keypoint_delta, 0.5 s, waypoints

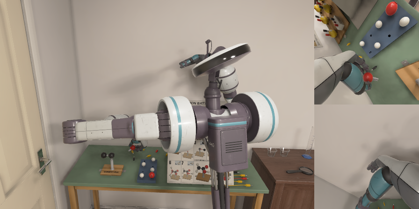R 171 215 1468, -93 38 2, 7 13 99, 119, tips 21 -14 152, 30 130 154, 6 130 155. L -159 795 1391, -65 64 41, -75 -61 -26, 25, tips 20 -36 153, 35 -83 155, 8 -78 154. Base. Camera 926, 0 32 95, 100 -1 0

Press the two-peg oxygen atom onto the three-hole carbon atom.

Rt500500500 L489502496507509496485492490t504467488i497520493m500515494 B500500500
